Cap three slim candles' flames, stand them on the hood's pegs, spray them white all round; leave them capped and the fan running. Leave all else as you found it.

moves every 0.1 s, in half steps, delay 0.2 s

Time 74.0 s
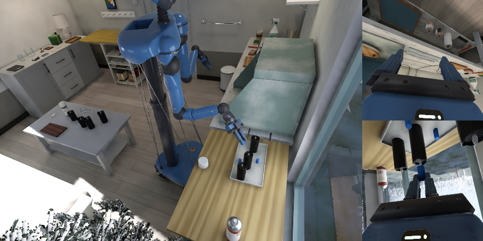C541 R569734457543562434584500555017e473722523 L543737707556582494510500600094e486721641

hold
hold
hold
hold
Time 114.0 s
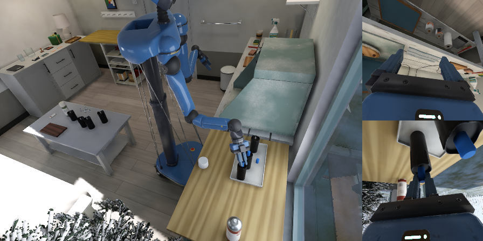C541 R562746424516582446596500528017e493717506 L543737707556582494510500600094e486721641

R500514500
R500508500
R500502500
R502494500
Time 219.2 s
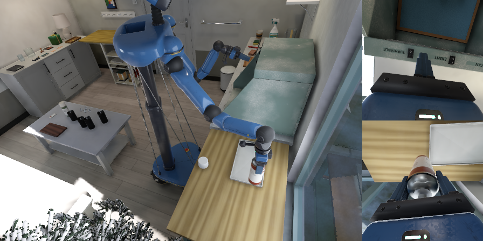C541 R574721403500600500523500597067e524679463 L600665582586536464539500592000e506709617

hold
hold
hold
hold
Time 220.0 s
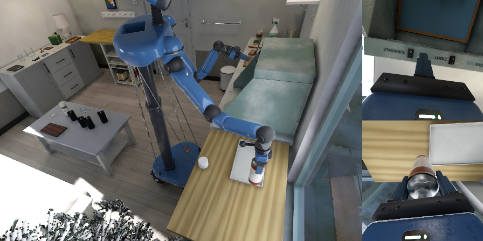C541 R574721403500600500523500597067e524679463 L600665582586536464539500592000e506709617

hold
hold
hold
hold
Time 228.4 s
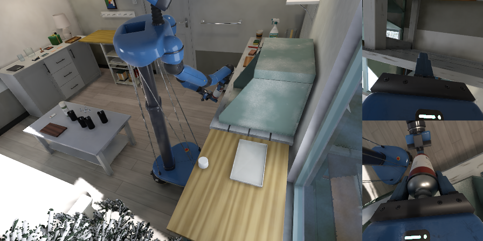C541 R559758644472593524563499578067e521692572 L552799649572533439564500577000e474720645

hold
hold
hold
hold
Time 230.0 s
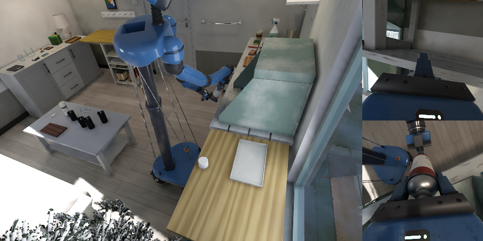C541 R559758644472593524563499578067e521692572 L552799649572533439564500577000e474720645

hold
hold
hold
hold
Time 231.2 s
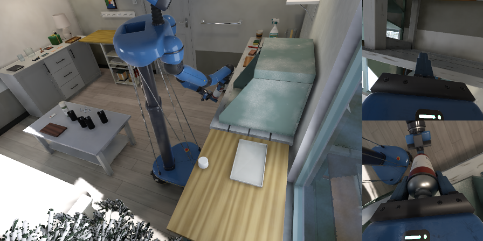C541 R559758644472593524563499578067e521692572 L552799649572533439564500577000e474720645

hold
hold
hold
hold
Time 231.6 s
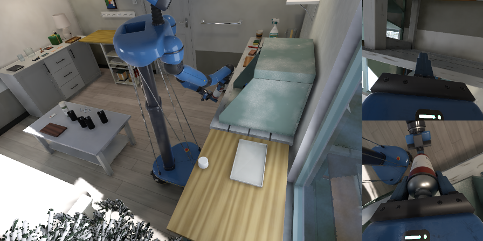C541 R559758644472593524563499578067e521692572 L552799649572533439564500577000e474720645

hold
hold
hold
hold
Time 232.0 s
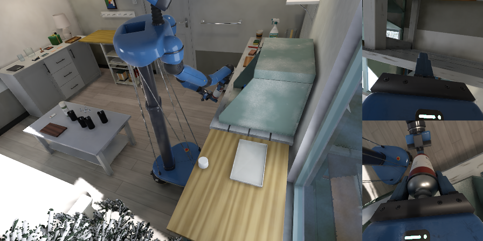C541 R559758644472593524563499578067e521692572 L552799649572533439564500577000e474720645

hold
hold
hold
hold
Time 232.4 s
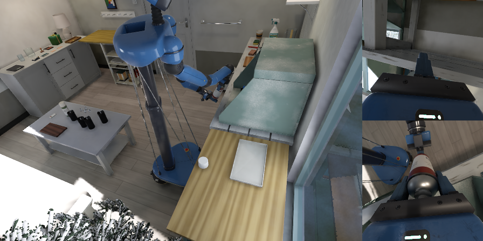C541 R559758644472593524563499578067e521692572 L552799649572533439564500577000e474720645

hold
hold
hold
hold
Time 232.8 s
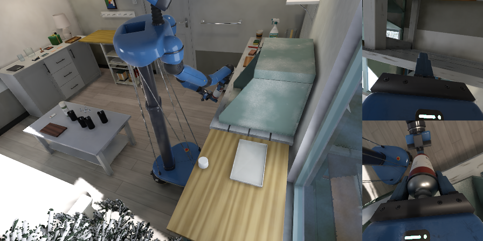C541 R559758644472593524563499578067e521692572 L552799649572533439564500577000e474720645

hold
hold
hold
hold
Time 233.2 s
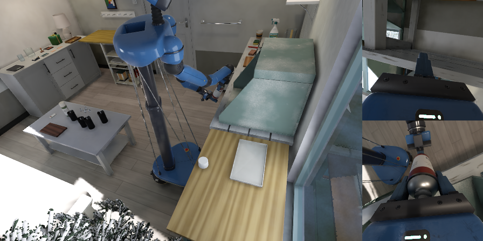C541 R559758644472593524563499578067e521692572 L552799649572533439564500577000e474720645

hold
hold
hold
hold
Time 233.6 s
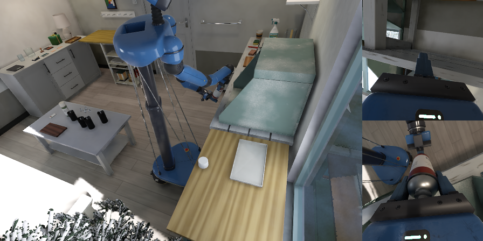C541 R559758644472593524563499578067e521692572 L552799649572533439564500577000e474720645

hold
hold
hold
hold
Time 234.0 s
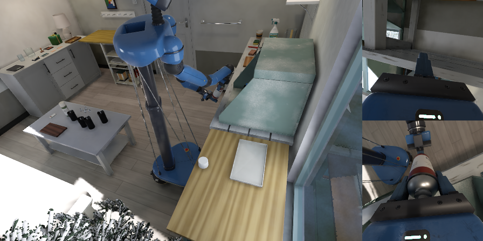C541 R559758644472593524563499578067e521692572 L552799649572533439564500577000e474720645

hold
hold
hold
hold
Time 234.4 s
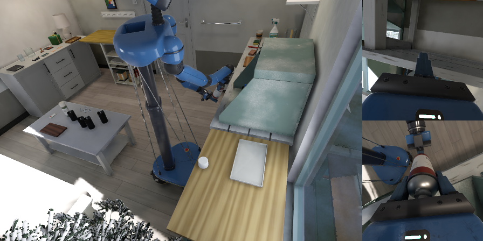C541 R559758644472593524563499578067e521692572 L552799649572533439564500577000e474720645

hold
hold
hold
hold
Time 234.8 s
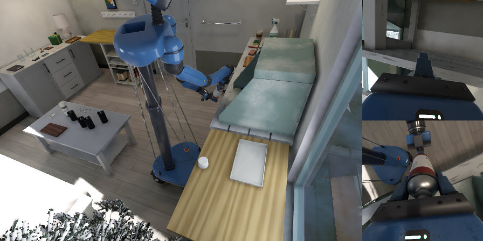C541 R559758644472593524563499578067e521692572 L552799649572533439564500577000e474720645

hold
hold
hold
hold
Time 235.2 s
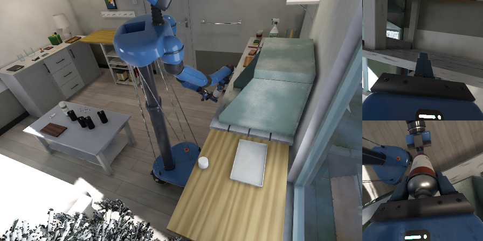C541 R559758644472593524563499578067e521692572 L552799649572533439564500577000e474720645

hold
hold
hold
hold
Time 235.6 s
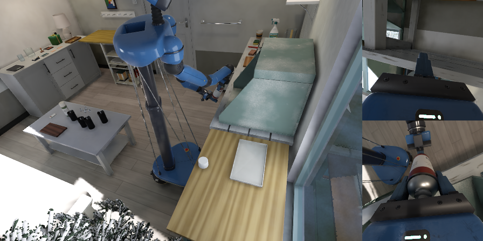C541 R559758644472593524563499578067e521692572 L552799649572533439564500577000e474720645

hold
R500498496 L502488496
R500500494 L506476492
L507472490
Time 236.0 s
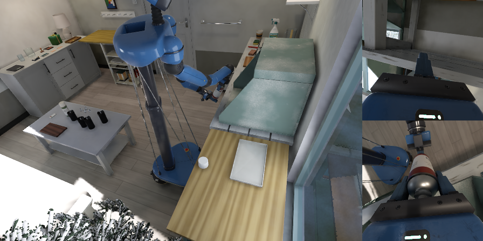C541 R559758644472593524563499578067e521692572 L552799649572533439564500577000e474720644

L506472492
L506476492
L504482494500498500500
R498502500 L504486496
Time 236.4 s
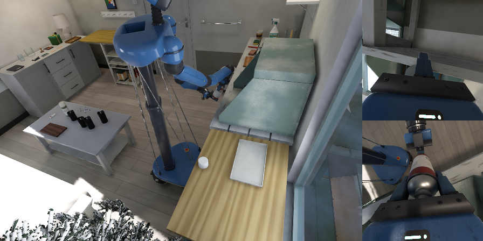C541 R559758643472593524563499578067e521692572 L554793647572534440564500577000e470721639

R494508500 L504488498500500500500
hold
hold
R494512500
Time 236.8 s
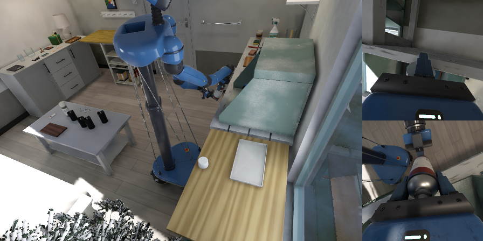C541 R559758643472593524563499578067e521692572 L554792647572535440564501577000e468721637

R494512500500500500500
hold
hold
hold
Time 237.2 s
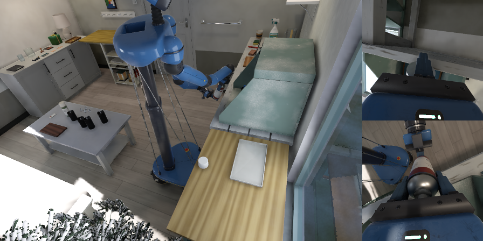C541 R559758643472593524563499578067e521692572 L554792647572535440564501577000e468721637

hold
hold
hold
hold
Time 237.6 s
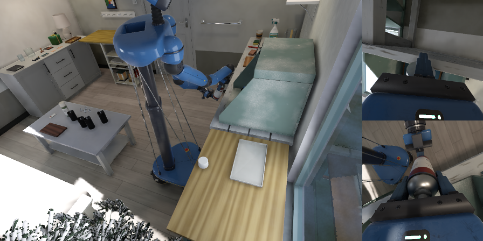C541 R559758643472593524563499578067e521692572 L554792647572535440564501577000e468721637

hold
hold
hold
hold
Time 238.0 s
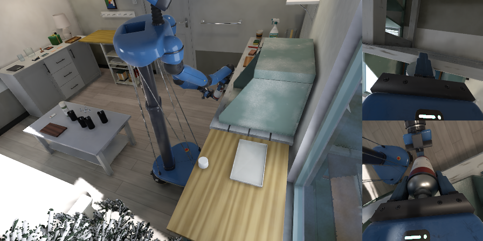C541 R559758643472593524563499578067e521692572 L554792647572535440564501577000e468721637

hold
hold
hold
hold
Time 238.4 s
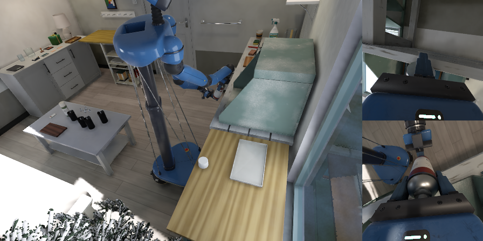C541 R559758643472593524563499578067e521692572 L554792647572535440564501577000e468721637

R492518502500500500509 L500486502
R490524503 L498484504
R490528503 L500480502
R488532501 L504478500
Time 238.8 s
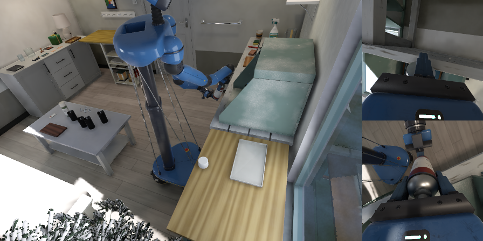C541 R559758644471593523562500578067e522691573 L554792647572536440564501577000e468721636

R488526501
R488534503 L506480500
R486538503 L508476500
R486540503 L508474498
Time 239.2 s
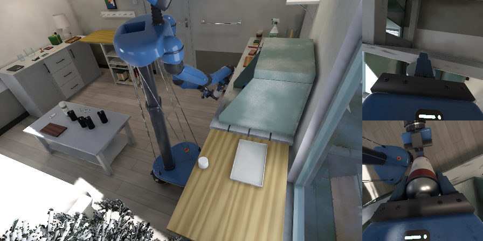C541 R559760644471593523562500578068e522690574 L554791647572537441563501577000e467721636

R484538501
R484536501502502496508 L510472499
hold
hold
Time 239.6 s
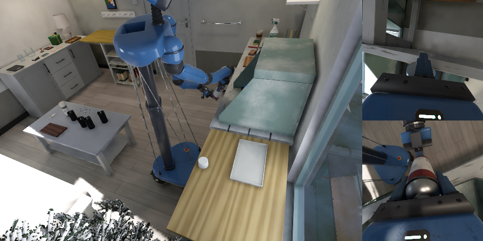C541 R559761645471593522562501578069e523689575 L553791647571537441563502577000e467721636

hold
hold
hold
hold
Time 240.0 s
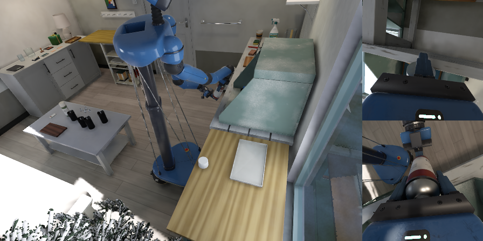C541 R559760645471593522562501578069e523689574 L553791647571537441563502577000e467721636

hold
hold
hold
hold
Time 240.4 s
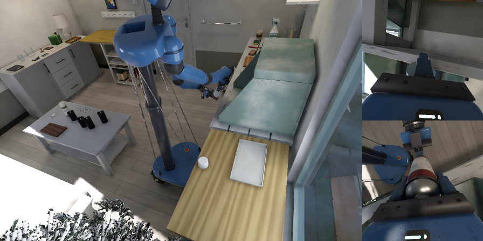C541 R559760645471593522562501578069e523689574 L553791647571537441563502577000e467721636

R482538501 L510472499
R482540501
hold
L510470499
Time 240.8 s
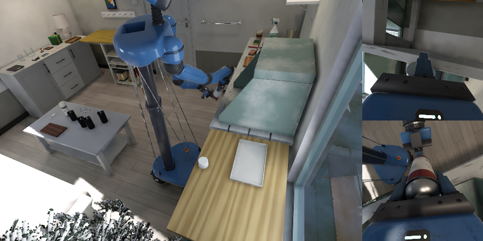C541 R559761645471593522562501578069e522689574 L553791647571537441563502577000e467721636

hold
hold
hold
hold
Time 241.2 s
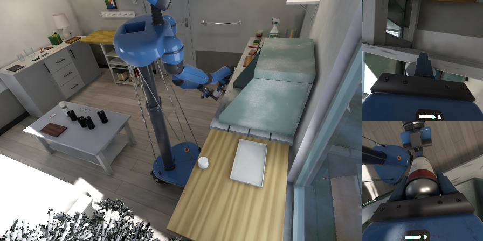C541 R559761645471593522562501579069e523689575 L553791647571537441563502577000e467721635

hold
hold
hold
hold
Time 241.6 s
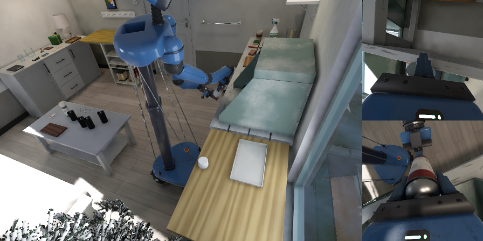C541 R559761645471593522562501579069e523689575 L553791647571537441563502577000e467721635

hold
hold
hold
hold
